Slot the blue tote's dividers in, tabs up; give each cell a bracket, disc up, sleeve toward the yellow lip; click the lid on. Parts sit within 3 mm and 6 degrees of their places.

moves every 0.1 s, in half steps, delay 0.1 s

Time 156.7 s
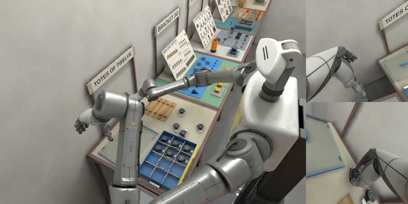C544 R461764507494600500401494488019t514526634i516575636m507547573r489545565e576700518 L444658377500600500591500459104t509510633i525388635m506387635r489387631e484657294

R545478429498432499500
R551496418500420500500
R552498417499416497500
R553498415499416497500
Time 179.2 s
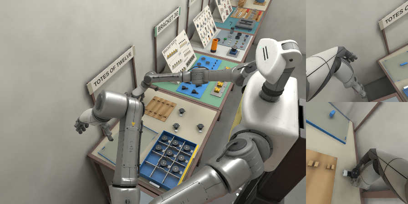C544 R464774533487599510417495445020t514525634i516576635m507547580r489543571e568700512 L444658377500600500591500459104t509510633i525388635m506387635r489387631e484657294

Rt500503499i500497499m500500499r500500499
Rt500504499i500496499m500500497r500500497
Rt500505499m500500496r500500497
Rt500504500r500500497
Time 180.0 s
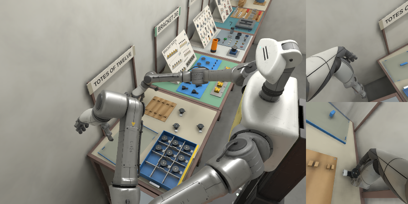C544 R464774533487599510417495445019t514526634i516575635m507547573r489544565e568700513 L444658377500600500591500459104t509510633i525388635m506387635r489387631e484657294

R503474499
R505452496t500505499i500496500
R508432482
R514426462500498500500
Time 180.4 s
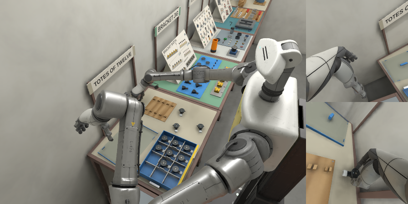C544 R464766531487599510416495445019t515526634i516576635m507547573r489544565e572698517 L444658377500600500591500459104t509510633i525388635m506387635r489387631e484657294

R520448423
R529482389
R533500371498498499500
R535500367
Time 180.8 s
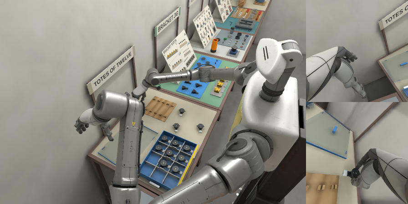C544 R469759511488599510417495444019t515526634i516576635m507547573r489544565e582703519 L444658377500600500591500459104t509510633i525388635m506387635r489387631e484657294

R535500367498496499500
R535502367
R532500368
R534500369500498500500
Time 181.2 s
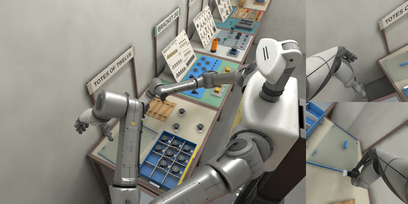C544 R476760484488599510418496443019t515526634i516576635m507547573r489544565e587712513 L444658377500600500591500459104t509510633i525388635m506387635r489387631e484657294

R534500369500496500500
R534500369
R533498371
R534500372498498499500
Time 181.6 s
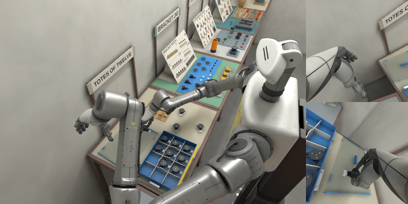C544 R483760456488599510419496442019t515526634i516576635m507547573r489544565e587722503 L444658377500600500591500459104t509510633i525388635m506387635r489387631e484657294

R535498370
R534498372500496500500
R532498379
R528500394
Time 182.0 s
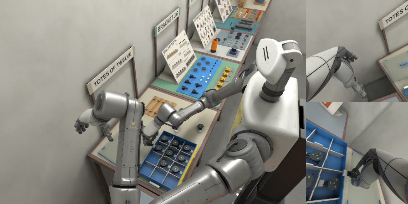C544 R489760430488599510420496440019t515526634i516576635m507547573r489544565e585730489 L444658377500600500591500459104t509510633i525388635m506387635r489387631e484657294

R521504422
R514508453t500504499i501495499m500501499
R508506479t500504499
R504500493499498502500t499504499
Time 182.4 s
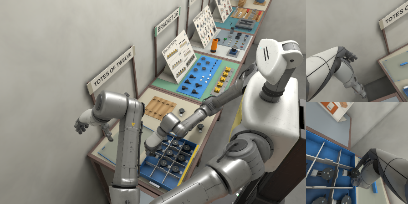C544 R492761418488599510420496440019t515526634i517575635m507548572r489544565e584734481 L444658377500600500591500459104t509510633i525388635m506387635r489387631e484657295

Rt499505499
R503498502t499505499
Rt499505499
Rt499505499
Rt499505499
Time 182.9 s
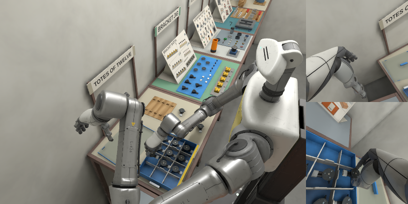C544 R492761418487599509420495440019t515526634i517575635m507548572r489544565e585734481 L444658377500600500591500459104t509510633i525388635m506387635r489387631e484657294

Rt499505499
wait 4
R502500501
hold
hold
R503498502
hold
R503500502
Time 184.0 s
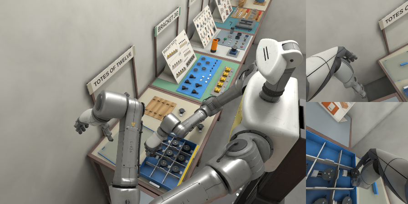C544 R492761418487599509420495440019t515526634i517575635m507548572r489544565e585734481 L444658377500600500591500459104t509510633i525388635m506387635r489387631e484657294

R502510501
R502524501
R502534501
R502536501
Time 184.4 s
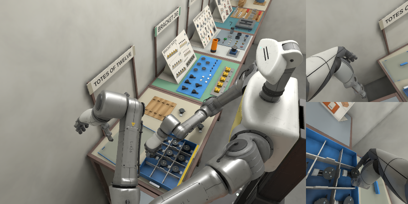C544 R492766418487599509420495440019t515526634i517575635m507548572r489544565e586734480 L444658377500600500591500459104t509510633i525388635m506387635r489387631e484657294

R502532501500502500500
R502528501
R503520499500500500500
R504514500
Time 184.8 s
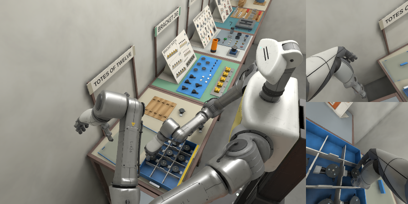C544 R492772418488599509420496440019t515526634i517575635m507548572r489544565e588736479 L444658377500600500591500459104t509510633i525388635m506387635r489387631e484657294

R503508502
Rt500504499i500497499
R502500501t500501500i500499500
Rt500499500i500501500
hold
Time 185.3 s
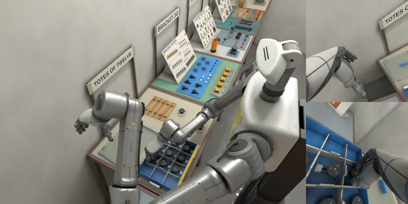C544 R492773418488599509420496440021t514525634i517576635m507548572r489544565e588736479 L444658377500600500591500459104t509510633i525388635m506387635r489387631e484657294

Rt500499500i500501500
Rt500499500i500501500
Rt499497500i500503500
Ri500502500
Ri500502500m500499504r500499503
Rm500499506r500499504
Rm500500506r500499505
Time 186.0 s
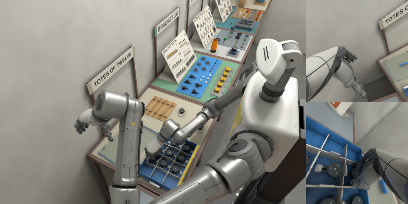C544 R492773418488599509420496440025t514522634i517579635m507547575r489544567e588736479 L444658377500600500591500459104t509510633i525388635m506387635r489387631e484657294

Rr500500503
hold
hold
R502478501
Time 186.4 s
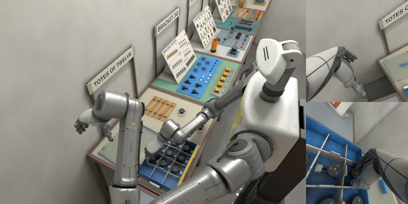C544 R492773418488599509420496440025t514522634i517579635m507547579r489543571e588736479 L444658377500600500591500459104t509510633i525388635m506387635r489387631e484657294

R504456505t500498500i500503500
R514440520500502500500t500497500i500503500
R526440543502506501500m500500501
R543460572503508502500r500500501
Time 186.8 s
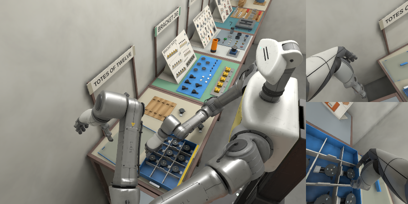C544 R494763422487599510419495441029t513519634i517582635m507547579r489543571e589734483 L444658377500600500591500459104t509510633i525388635m506387635r489387631e484657294

R557486599503510502500
R565498611503512502500
R565500613503514502500
R565500611506514501500
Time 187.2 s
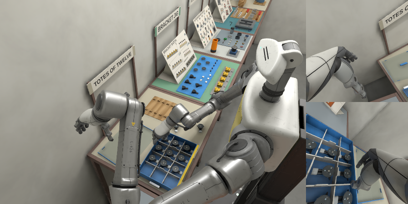C544 R506761444486598513415495448030t513519634i517583635m507547580r489543571e606732496 L444658377500600500591500459104t509510633i525388635m506387635r489387631e484657294

R564502612506514501500
R564500612506512501500
R564500612505512503500
R564500612505514503500
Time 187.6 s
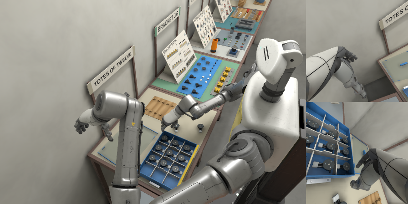C544 R519761467486597518410495456030t513519634i517583635m507547580r489543572e626725507 L444658377500600500591500459104t509510633i525388635m506387635r489387631e484657294

R565500611506514501500
R565500611506514501500
R565500611506512501500
R563500609506512501500
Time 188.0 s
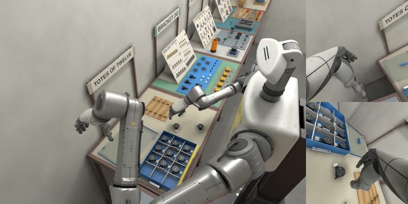C544 R533761491486596523407495465030t513519634i517583635m507547580r489543572e646714515 L444658377500600500591500459104t509510633i525388635m506387635r489387631e484657294

R559504607504514500500
R553520592504512500500
R543534572504508500500
R525542540503504502500
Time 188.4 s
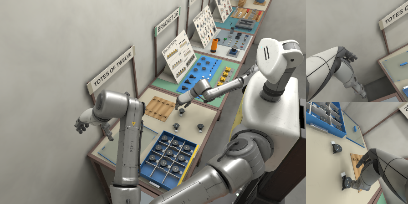C544 R544765510488596526404496472030t513519634i517583635m507547580r489543572e659704517 L444658377500600500591500459104t509510633i525388635m506387635r489387631e484657294

R510538515
R503524499
hold
hold
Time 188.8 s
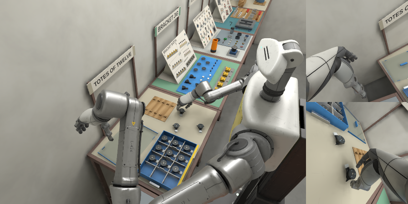C544 R545770512487595527404495472030t513519634i517583635m507547580r489543572e660706515 L444658377500600500591500459104t509510633i525388635m506387635r489387631e484657294

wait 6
R501498498
hold
hold
hold
R498508499500504500500t500501500i500499500
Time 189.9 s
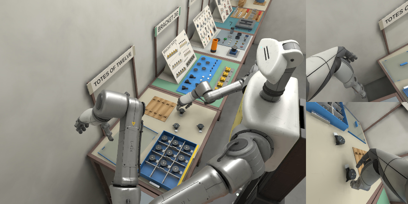C544 R545770512487595527404495472030t513519634i517583635m507547580r489543572e660706515 L444658377500600500591500459104t509510633i525388635m506387635r489387631e484657294

R497516498500508500500t500505500i500495500m500500498r500500498
R499518497t500501500i499499500m500499500r499500500
R501516498t500503500i500498500r499500500
Rt500499500i500501500m500500501r500500501
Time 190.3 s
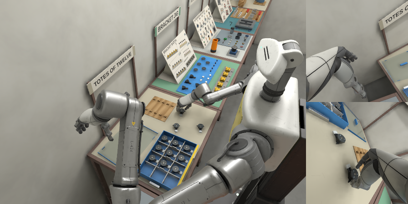C544 R544774512488595527403495476026t514521634i516580635m507547580r489543571e659710512 L444658377500600500591500459104t509510633i525388635m506387635r489387631e484657294

hold
hold
Rt501503500i500496500
Rt501505500i500495500
Ri500495500
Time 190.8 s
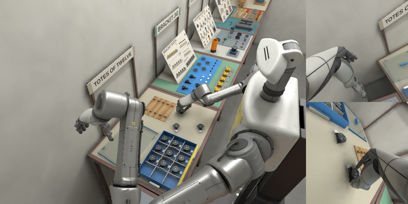C544 R544774512488595527403495476022t514523634i516577635m507547580r489543571e659710512 L444658377500600500591500459104t509510633i525388635m506387635r489387631e484657294

Rt501504500i500495500
Rt500501500i500497500
Rt500503499i500496499m500500498r500500498
Rt500505499i500494499m500500496r500500497
Rt500506499r500500497
Rt500506499m500500497r500500497
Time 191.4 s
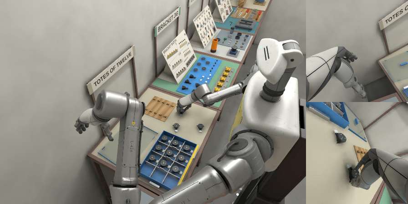C544 R544774512488595527403495476020t514524634i516575636m507547576r489543569e659710512 L444658377500600500591500459104t509510633i525388635m506387635r489387631e484657294

Rt500506499i501495499m500500497r500501497
Rt500506499
R503486499t500506499r500501498
R503466499t500506499m500500499
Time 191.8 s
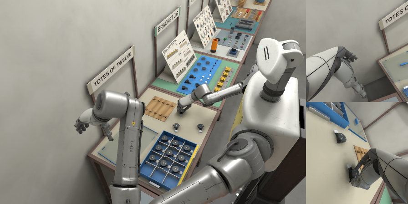C544 R544773512488595527403495476020t514525634i516575636m507547574r489544565e659710512 L444658377500600500591500459104t509510633i525388635m506387635r489387631e484657294

R499444490500498500500t500506499
R496426475500492500500
R489434444500482500500
R482466405501472498500
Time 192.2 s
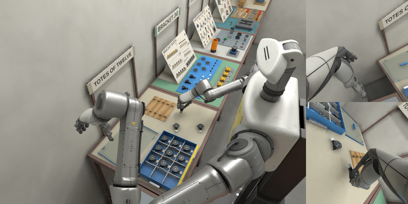C544 R543761506486595527405495470020t514525634i516575636m507547573r489545565e658704518 L444658377500600500591500459104t509510633i525388635m506387635r489387631e484657294

R475492378501464498500
R474500368498460499500
R474500368497460501500
R474498368497460501500e427542489
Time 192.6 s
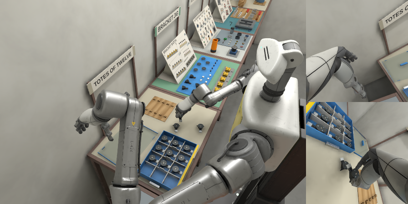C544 R537760480480595523416496446020t514525634i517575636m507547573r489545565e647710517 L444658377500600500591500459104t509510633i525388635m506387635r489387631e484657295

R474498368498458499500e418542486
R474498368498458499500e410540484
R474500368498460499500e404538482
R471500369497460501500e398536476
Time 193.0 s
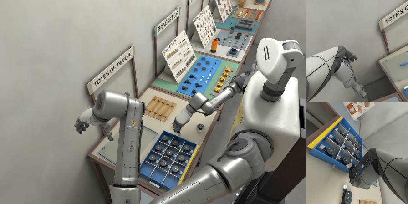C544 R531760453475595517435496424020t514525634i517575636m507547573r489545565e630720513 L444658377500600500591500459104t509510633i525388635m506387635r489387631e484657294

R473500370497458501500
R473498370498458499500
R473498370498460499500
R471498369498460499500
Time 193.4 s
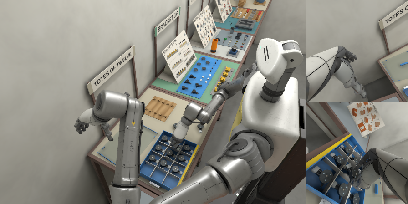C544 R524760426471595509460496409020t514525634i517575636m507547573r489545565e607726506 L444658377500600500591500459104t509510633i525388635m506387635r489387631e484657294

R472498367498460499500
R474498368498458499500
R474498375497460501500
R474498382497464501500e398490433
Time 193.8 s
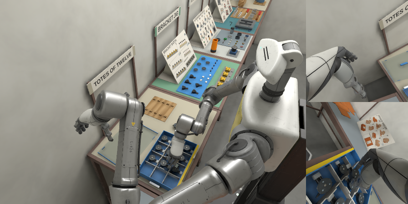C544 R518760398470595500488496401020t514525634i516575636m507547573r489545565e582726494 L444658377500600500591500459104t509510633i525388635m506387635r489387631e484657294

R480502404498470499500e420490439
R488504435498478499500e447490457
R495506465497488501500e471494478
R499504486
